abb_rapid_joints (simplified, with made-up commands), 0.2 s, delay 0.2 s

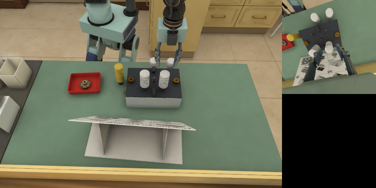R joints -23 38 60 84 -33 77 64, 287 465 268, 0 1 -100, -36 93 1, 58. Torso joints 349. Camera 838 583 858, -51 -22 -83, -39 92 0
MoveAbsJ [-22.8,38.1,60.1,83.6,-33.3,77.0,63.8], v10, fine, tool0;
g_MoveTo 57.6;
Set_torso [348.7];

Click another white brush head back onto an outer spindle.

MoveAbsJ [-25.1,35.1,61.2,96.3,-33.0,68.5,73.5], v300, fine, tool0;
Set_torso [347.6];
